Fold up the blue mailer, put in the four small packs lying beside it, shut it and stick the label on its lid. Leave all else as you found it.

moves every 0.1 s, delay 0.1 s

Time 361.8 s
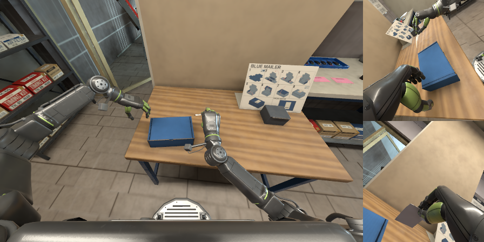C550 R522610351500553585500415553000t516540624i521550625m504551625r488545621l472549610e578626250 L448615352500600500402500478059t515490624i521417625m504417625r488416621l472414609e387572285 E500550

R446499494
R446499494501498500500
R447499494501498500500
R457499494500498501500
R478498497
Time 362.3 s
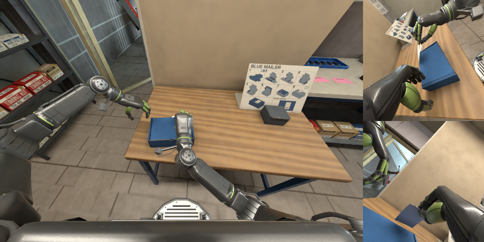C550 R493610348498552585498415552000t516540624i521550625m504551625r488545621l472549610e555629253 L448616352500600500402500478059t515490624i521417625m504417625r488416621l472414609e387572285 E500550

Rt503517493i498486493m501493496
hold
hold
hold
hold
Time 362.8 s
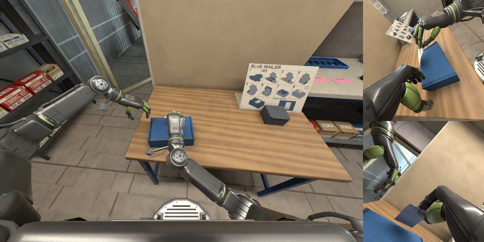C550 R489610348497552585498415552000t516540624i522550625m505551624r488545621l472549610e554629254 L448615352500600500402500478059t515490624i521417625m504417625r488416621l472414609e387572285 E500550

R502500498
R503500498
hold
hold
hold
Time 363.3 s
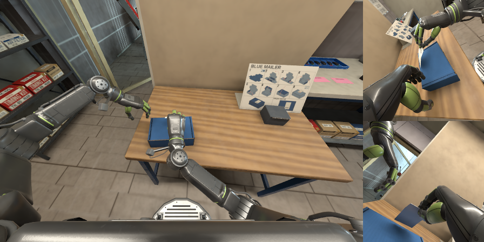C550 R490611348497552585498415552000t516540624i522550625m505551624r488545621l472549610e555629253 L448615352500600500402500478059t515490624i521417625m504417625r488416621l472414609e387572285 E500550

R501505497 Lt500494500i500505500m500505500r500505500l500506500
R501510494500499500500
R501513494 Li500505500m500505500r500505500l500506500
R501512495 L504499499t500496500i500505500m500505500r500505500l500504500
R501511494 L521502500t500496500i500505500m500504500r500505500l500503500
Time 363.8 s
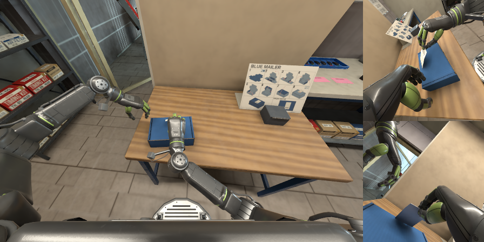C550 R490616346496553585497415552000t516540624i522550625m505551624r488545621l472549610e556630251 L449615352500600500402500478047t515484624i521422625m504422625r488422621l472421609e387572285 E500550

R501512491 L539505500t500500501i500501500m500501500
R502513490497500500500 L548506500t500492499i500504499m500502499
R502515489494500499500 L549506500t500498500i500501500m500501500
R501515489493500499500 L547507500t500493499i500504500m500503500e523505518
R501515490493500500500 L546507500501501499500t500502500i500499500m500500501e524505517
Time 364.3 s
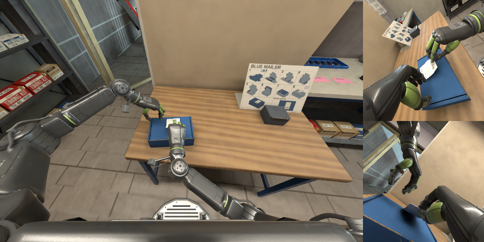C550 R490624341496558581497419558000t516540624i522550625m505551624r488545621l472549610e557630246 L472619353500600500402500478037t515479624i521427625m504426625r488425621l472423609e398576294 E500550

R501512492492500500500t503516494i498485494m499492496 L544506500i500499500e525505516
R501509495492500500500 L539507500m500499500e524505514
R501504497495500500500 L529510499
L518513498500500500500
Rt505519493i501488495m502494497r500498499 L510516498
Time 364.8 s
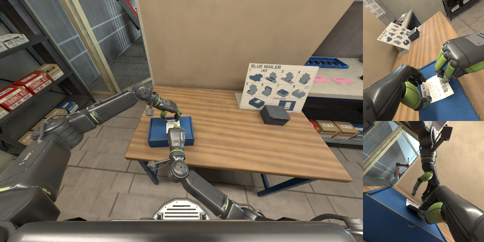C550 R490629339496566575496425566000t515538624i518548625m503550624r488546621l472549610e556631244 L489625353500600500402500479040t515480624i521426625m504426625r488425621l472423609e409579300 E500550

L506516498
L504515498
L504514499
L503508499
hold
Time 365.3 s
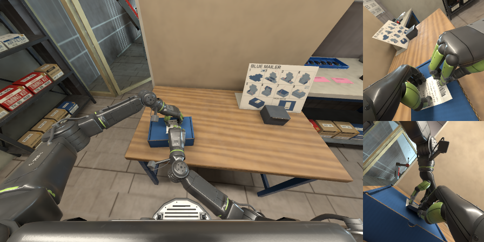C550 R490629339497567575496425566000t516538625i520548625m505549624r488546621l472549610e556631244 L492632353501600500402501479041t516482624i521426625m504426625r488425621l472423609e411582300 E500550

hold
Rt502515495i500492497m500497498 L500504498
Rt501505498i500497499m500499499r500499500 Lt499498501
Rt500499500i500501500m500501500r500501500l500501500
Rt500497500i499504501m500503500r500504500l500504500 Lm500499501
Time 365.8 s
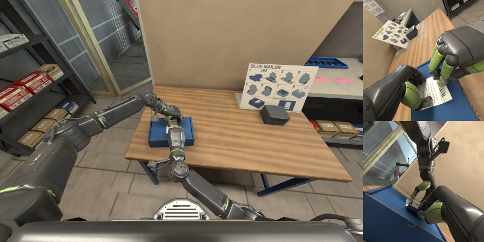C550 R490629339497566575496425566000t516536625i521548625m505549624r488547622l472549610e556631245 L492631353501600500402501478041t516482625i521426625m504426625r488425621l472423609e411582300 E500550

Rt500496500i500509502m500506501l500505500 Lt498498500
Rt500491499i500514500m500512501r500512500l500513500
Rt500492499i500516501 Lt498497499
Rt500493499i500510499m499508501l500507500
Ri501506500r500507500l500506500
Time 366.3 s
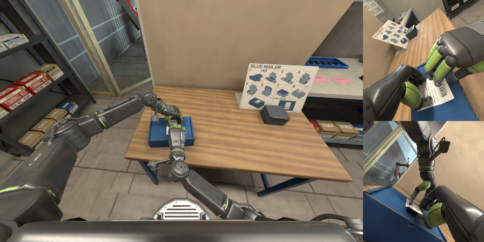C550 R490629339497566575496425566021t515526624i520562626m505562625r488559621l472562610e556631244 L492632353501600500402501478041t515482625i521426625m504426625r488425621l472423609e411582299 E500550

Rt500498499i501501500
Rt500500499 Lt498497500m500499500
hold
Rt500501500
R501499495t500502500
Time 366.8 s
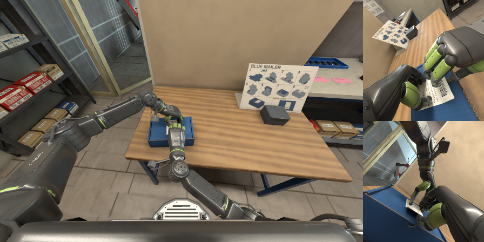C550 R490629339497566575497425566023t515525624i521563626m504563625r488564621l472566610e556631245 L492632353501600500402501478040t515481624i521426625m504425625r488425621l472423609e411582299 E500550

R501499493t500503501
R501500493t500504501
R501500493
R502500493
R502499492t500501500 Lm500500501
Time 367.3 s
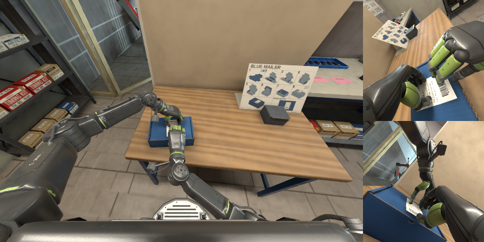C550 R490629336496566575497425566019t515530625i521563626m504563625r488564621l472566610e557631242 L492632353500600500402500478040t515480624i521426625m504425625r488425621l472423609e411582300 E500550

R501499487
R501498483
R501497482
R502497482
R502497481 L500504499t499497499
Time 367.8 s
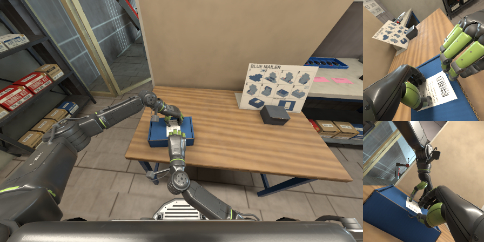C550 R491628327496566575497425566018t515530625i521563626m504563625r488564621l472566610e558631236 L492632353501600500402501478040t515481625i521426625m504426625r488425621l472423609e411582300 E500550

R501498483
R501498490
Lt500498500
hold
Lt500499500
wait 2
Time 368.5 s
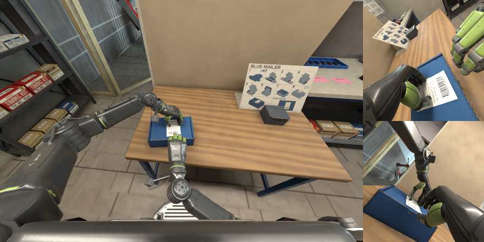C550 R491628323497566575497425566018t515530625i521563626m504563625r488564621l472566610e559631233 L492632353501600500402501479039t514480624i521426625m504426625r488425621l472423609e411582300 E500550

R511486497496498499500e510499501 Lt501500500
R524475495492495499500e521498503 L500502498m500498501
R538478502492491499500 L500494497t501500501
R548486510494488499500 L501486494
R552489514495487499500 L503483485t500501500
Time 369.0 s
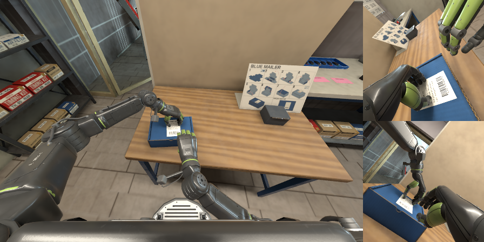C550 R505620323489574566486433573018t515530625i521563626m504563625r488564621l472566610e576628237 L492629352501600500402501479040t515480625i521426625m504425626r488425621l472423609e410581299 E500550

R550490513495488499500 L503487475m500501499
R541491511496490499500 L501493475
R532492508497492499500 L500497480
R527493508497493500500e554448525 L501499483
R526493508497493500500e560425537 L500501487e495499497
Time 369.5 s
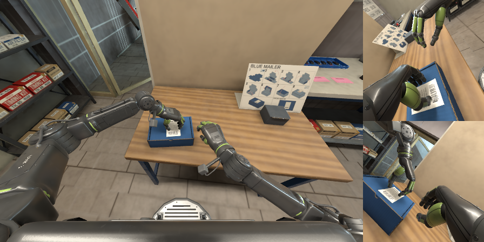C550 R525616329478578558471438573018t515530625i521563626m504563625r488564621l472566610e610607248 L492626341500600500402500478040t515481624i521426625m504426625r488425621l472423609e404581296 E500550

R529495509497494499500e550417532 L500505492e497499498
R530495508497494499500e536424518 L500507496
R529495507497494499500e526437505 L500508497
R521496504498496500500e514460499 L499509497
R509497501499498500500e505483499 L499512497
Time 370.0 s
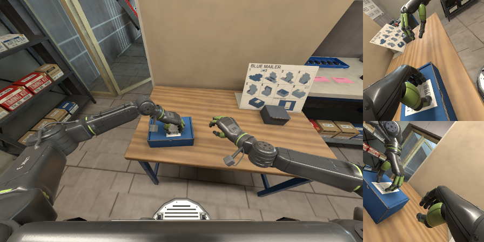C550 R538614332474581552463442572018t515530625i521563626m504563625r488564621l472566610e626575256 L492630338500600500402500478040t515481624i521426625m504426625r488425621l472423609e403581295 E500550

R501498500e501497500 L499511498
hold
R499499500
hold
Lm500499501
hold
Lt500499501
Li501500501
hold
R498499500
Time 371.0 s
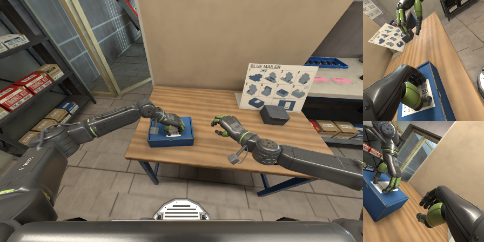C550 R539614333473582551462442572018t515530625i521563626m504563625r488564621l472566610e628571256 L492632339500600500402500478040t515481625i521426626m504426625r488425621l472423609e404583295 E500550

hold
Li499500499
R499499499 Lm500498500
Lt499499499
Rt500494500i500507500m500507500r500507500l500507500 L498500499t499506499i500493500m500492500r500494500l500494500
Rt500482500i500519500m500515500r500515501l499516500 L498485498t499520499i500482500m500479500r500484501l501487500
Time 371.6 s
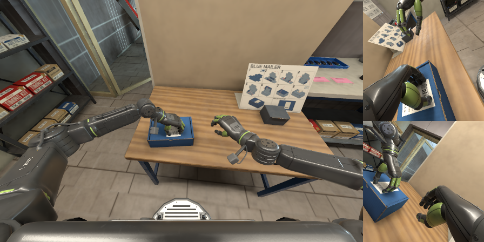C550 R539614333473582551462442572020t515529625i521564626m504564625r488565621l472567610e628571256 L492632338500600500402500478042t515481624i521425625m504425625r488424621l472422609e404583295 E500550

Rt500477500i500524500m500520500r500520501l500523499 L495469497500499499500t500532499i500471500m500464499r500475501l500479496
Rm500517500 L483466497501497498500t500534495i500467494m500464494r500470496l500476490
Rm500512500r500512499 L469474496501495498500t501520495i500478493m500479494r500476495l501483491
Rm500506500r500506499 L455482496501492497500t500512495i500488494r500484494
L446486497502490496500t500504497i501492495l500494496
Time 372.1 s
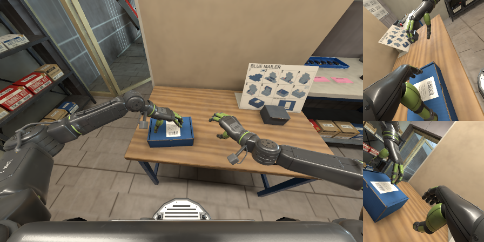C550 R539613333473582551462442572066t515506625i521588626m504588625r488588622l472590609e627571256 L480619337503600502404504471096t515518620i521390622m504384620r488387618l473394601e392577288 E500550

Rt500499500 L442488497502490496500
L442488496502490497500l499496497
L443488496501490497500i500496497e469480460
L443488497501490497500i500496497
L443488497502490497500i500496497l499496497
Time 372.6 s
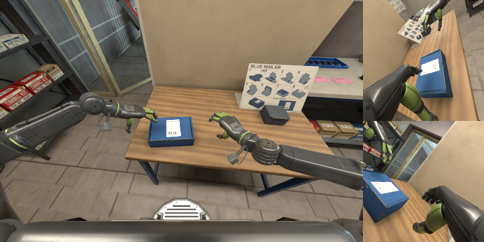C550 R539613333473582551462442572068t515505625i521588626m504588625r488588621l472590609e628571256 L452613336509599506411511455096t515521618i521387621m504384620r488384616l473392600e376570271 E500550

L443488496502490497500i500496497
L443488496502490497500
L449489497501491497500l499497498
L470493498500494498500
L491498499500498500500
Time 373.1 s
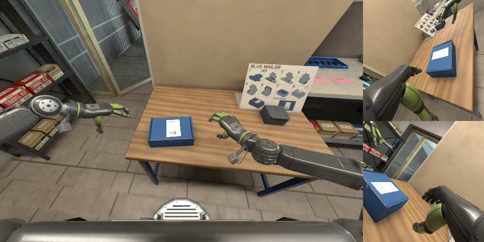C550 R539613333473582551462442572068t515505625i521588626m504588625r488588621l472590609e628571256 L424608336515598511422518440096t515521618i521387621m504384620r488384616l472388597e367559249 E500550

hold
hold
hold
hold
R501498498 L501498498
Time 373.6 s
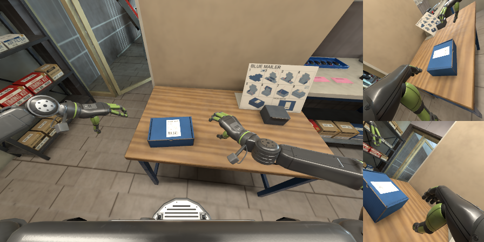C550 R539613333473582551462442572068t515505625i521588626m504588625r488588621l472590609e628571256 L424608336514598511422518440096t515521618i521387621m504384620r488384616l472388596e367559249 E500550

hold
hold
L501499499
hold
hold
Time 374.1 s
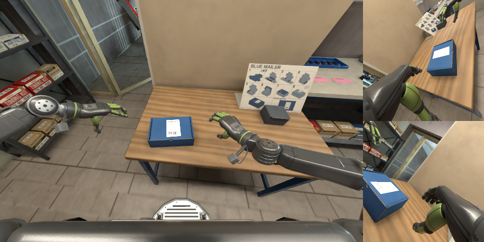C550 R539613333473582551462442572068t515505625i521588626m504588625r488588621l472590609e628571256 L424608336514598511422517440096t515521618i521387621m504384620r488384616l472388596e367559249 E500550

hold
hold
hold
hold
hold
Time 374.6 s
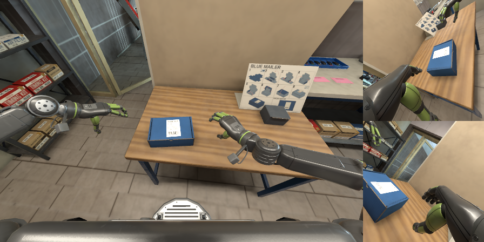C550 R539613333473582551462442572068t515505625i521588626m504588625r488588621l472590609e628571256 L424608336514598511422517440096t515521618i521387621m504384620r488384616l472388596e367559249 E500550

done
